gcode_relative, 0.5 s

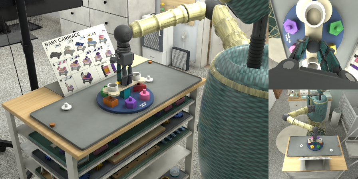R 656 -298 121, 0 0 -100, 82 -57 0, 39. Base. Camera -17 1060 871, 37 -80 -47, -91 -41 -2

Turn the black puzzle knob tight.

G91 G1 X-0.3 Y0.2 Z-0.5 A-0.2 B0.1 C-55.4 S29.1
